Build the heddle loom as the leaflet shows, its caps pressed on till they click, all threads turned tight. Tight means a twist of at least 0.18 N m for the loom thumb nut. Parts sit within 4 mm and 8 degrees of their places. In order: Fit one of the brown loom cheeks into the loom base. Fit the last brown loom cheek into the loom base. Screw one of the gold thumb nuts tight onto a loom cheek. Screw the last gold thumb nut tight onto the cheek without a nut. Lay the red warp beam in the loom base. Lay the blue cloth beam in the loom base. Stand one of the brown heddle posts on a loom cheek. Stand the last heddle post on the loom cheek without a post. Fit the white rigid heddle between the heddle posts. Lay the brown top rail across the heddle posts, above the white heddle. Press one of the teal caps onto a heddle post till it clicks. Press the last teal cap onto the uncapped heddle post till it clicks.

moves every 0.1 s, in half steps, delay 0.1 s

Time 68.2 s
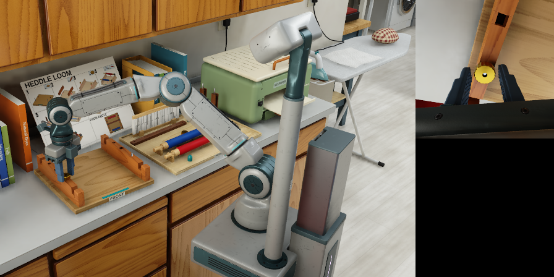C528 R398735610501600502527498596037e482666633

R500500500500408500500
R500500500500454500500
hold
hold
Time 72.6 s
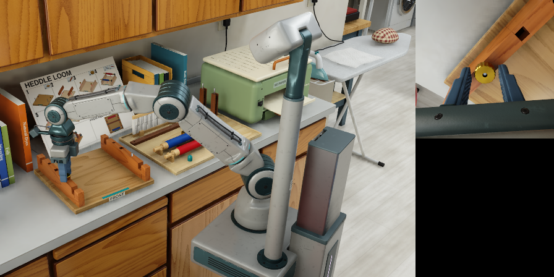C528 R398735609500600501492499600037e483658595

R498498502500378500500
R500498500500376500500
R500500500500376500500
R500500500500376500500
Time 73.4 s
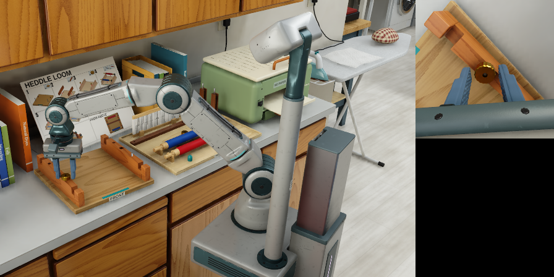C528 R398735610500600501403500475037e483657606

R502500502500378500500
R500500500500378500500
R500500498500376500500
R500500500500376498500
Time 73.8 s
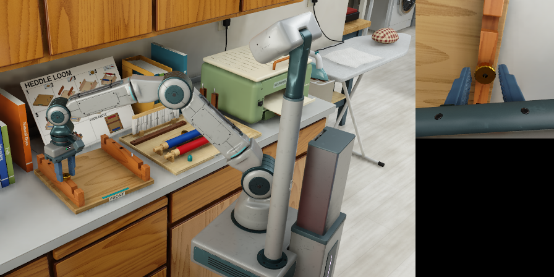C528 R398735609500600501457501410037e484657612

R502500502500376500500
R500498500500376500500
R500498500500378500500
R500500500500378500500
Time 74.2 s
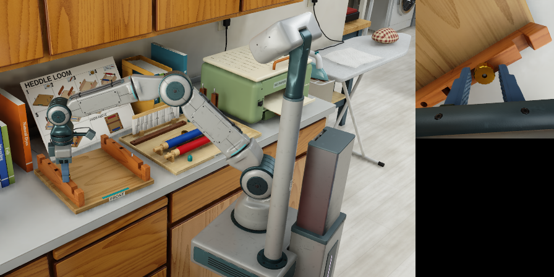C528 R398735610500600501543501410037e483659618

R502502500500376500500
R502500500500376500500
R500500500500376500500
R500500502500378500500
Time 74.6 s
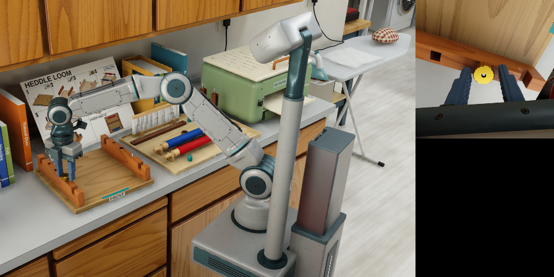C528 R398735609500600501597500475037e483661623

R500500502500378500500
R500500500500376500500
R500500500500376500500
R500500500500376500500
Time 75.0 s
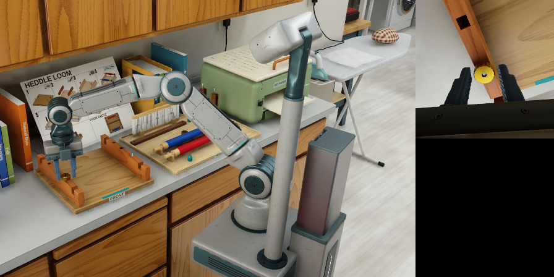C528 R398735610501600501581499559037e482664628

R500500500500378500500e494520529
R500500500500378500500
R500500500500378500493
R500500500500406500500
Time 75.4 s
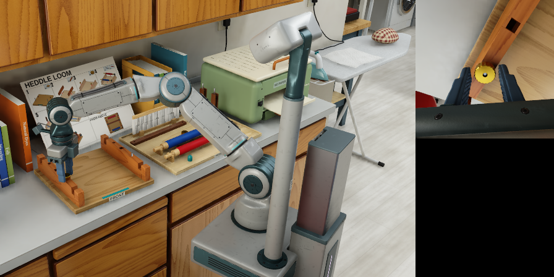C528 R398735610500600502507498600037e481667634

R500500500500454500493
R500500500500488500500
R500500500500500500493
hold
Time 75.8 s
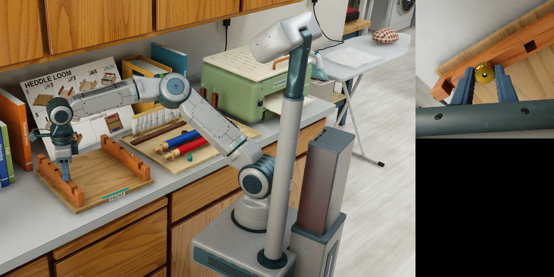C528 R398735610500600502475498597027e481668635

hold
R500500500500530500500
R500500500500576500500
R500500500500610500500
R500500500500620500500
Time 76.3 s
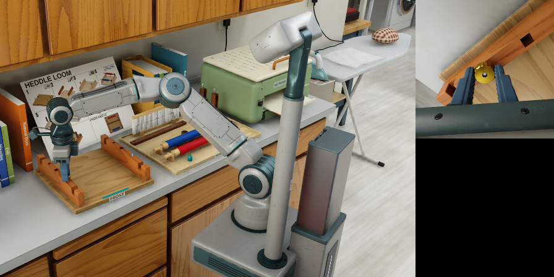C528 R398735610500600502509498600027e481666632

R500500500500622500500
R500500500500622500500e502486480
R500500500500622500500
R500500500500622500500
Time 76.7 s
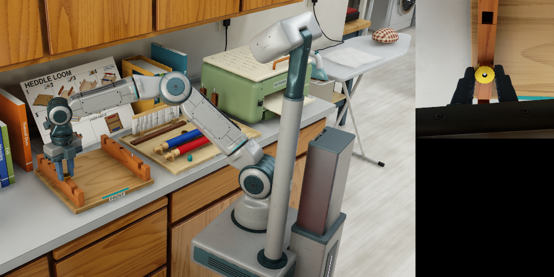C528 R398735610501600501582499557027e482663627

R502500500502622500500
R502500500502622500500
R502500500500622500500
R502500500500622500500
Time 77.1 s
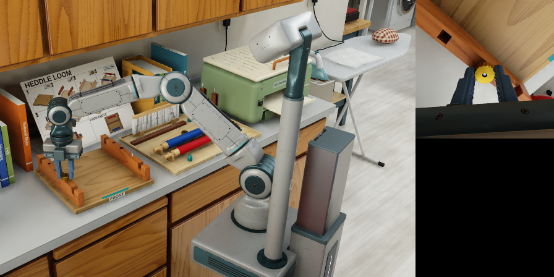C528 R398735610500600501597500474027e483660622

R502500500500622500500
R502500500500622500500
R502500500500620500500
R502500500500620500500
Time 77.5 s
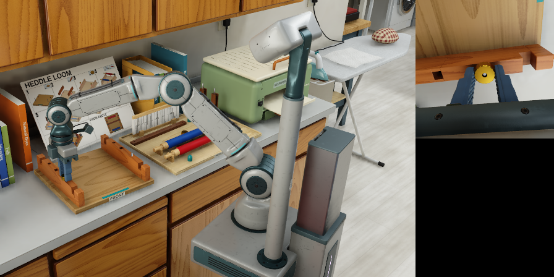C528 R398735610500600501543501410027e483658616

R502500500500622500500e500496478
R502500500500622500500
R502498500500622500500
R502498500500622500500
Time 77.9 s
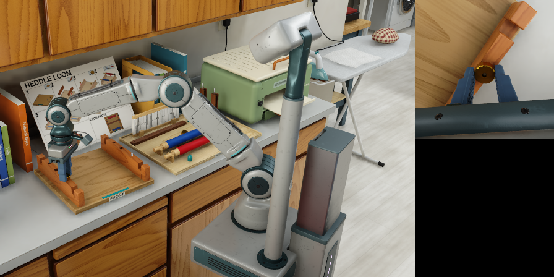C528 R398735610499600501459501409027e484657611

R502498500500622500500
R502498500500622500500
R502498500500622500500
R502498500500622500500
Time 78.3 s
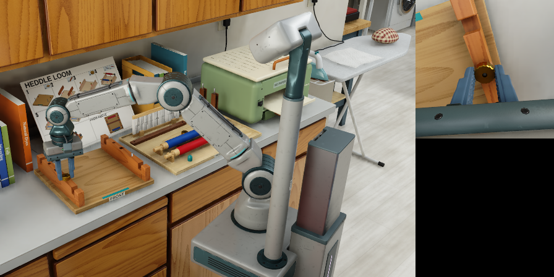C528 R398735610500600501404500473027e483657605

R502498500500620500500
R502498500500620500500
R502498500500622500500
R502498500500622500500
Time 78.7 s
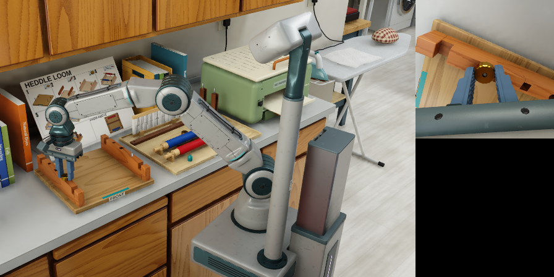C528 R398735610500600501417499555027e483657599

R500498500500592500500
R500498500500546500504
hold
hold
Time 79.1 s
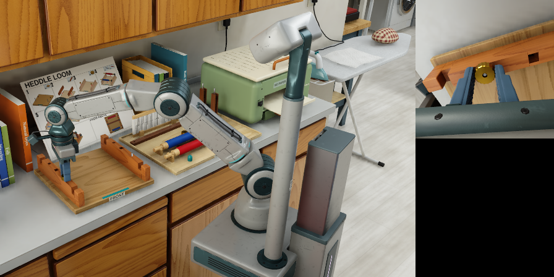C528 R398735610500600501455500589027e482657597

R502498500
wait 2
R502498500500532500500
R502498500500560500500
R500498500500574500504
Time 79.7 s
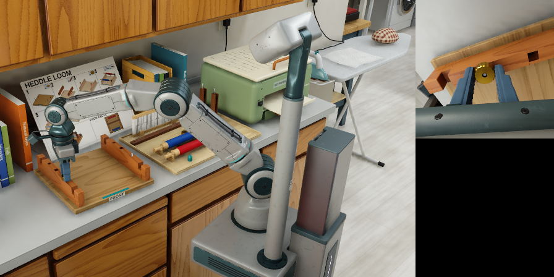C528 R398735610500600501468499595028e482658595

R500498500500568500500
R500498500502544500500
hold
R500500500500506500500
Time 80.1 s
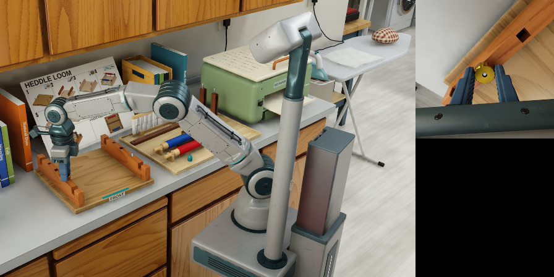C528 R398735610500600501505499600028e482658593

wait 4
R502500500
hold
hold
R502500500500500500511
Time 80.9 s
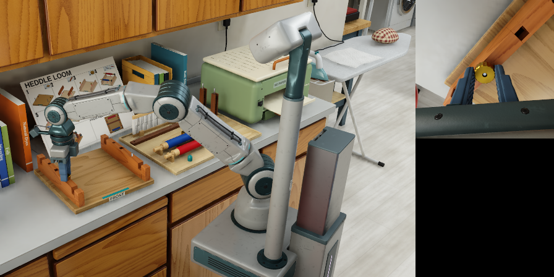C528 R398734610500600501507499600027e482658593

hold
hold
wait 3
R507470509500492500500
R516442521500482500500
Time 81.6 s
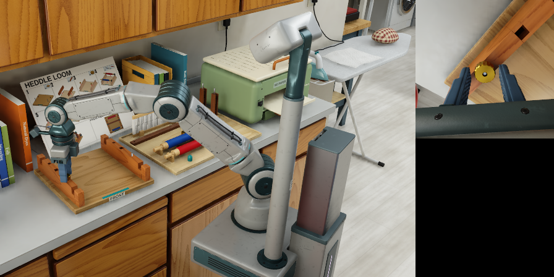C528 R399734610500600501506499600038e483657593

R534432543500466500500
R550446564500452500500
R559462579500444500500
R565476587500444500503
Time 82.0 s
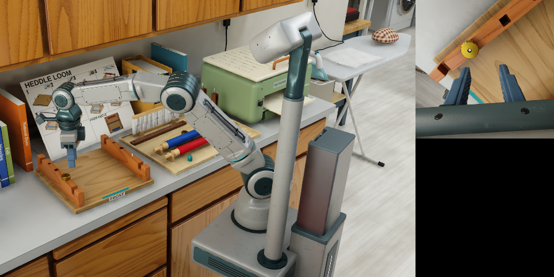C528 R406722619500600501479499598038e492649600

R570488589500444498500
R570494591500444498500
R570496591500444500500
R572498590500444500500
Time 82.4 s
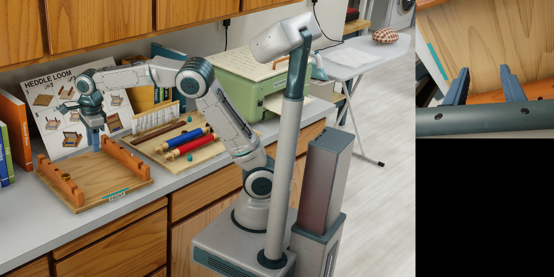C528 R420720638500600501443499582041e501642608

R572498592500444500500
R570500592500444498500
R570500592500444500500
R572500590500444500503
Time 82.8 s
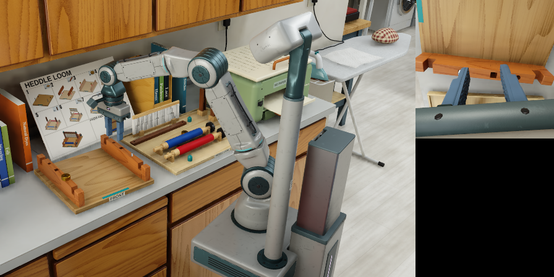C528 R435720657500600501415500553041e509639615

R572498590502444500500
R570500591502444500500
R570504592500444500500
R570508592500444498500
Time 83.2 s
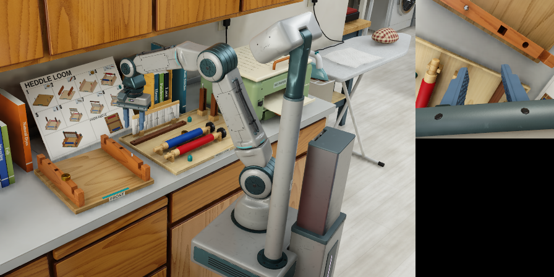C528 R450720675499600501401499516044e515637622

R570512591500444498500
R567516587500444500500
R567520587500444500500
R567524587502444500500
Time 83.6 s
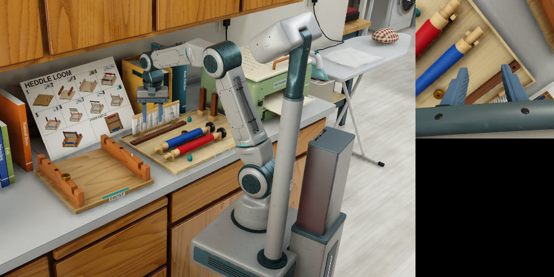C528 R464723693500600500403500476044e518639631

R565532587502444500500
R565538585502442500500
R565544583500442498500
R561546579500444500500
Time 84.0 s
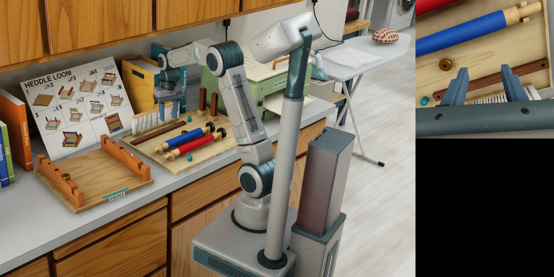C528 R478729711500600500420500440044e521642642

R552546568500452500500
R543540555502462500500
R525524530502476500500
hold
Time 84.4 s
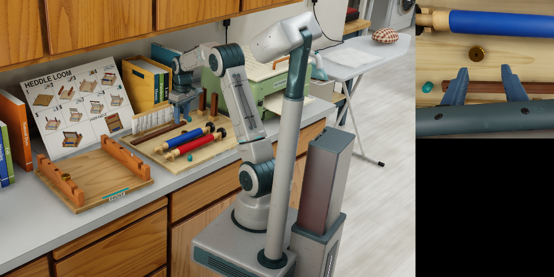C528 R488738724500600500443500418044e523647651

hold
hold
hold
R500500500
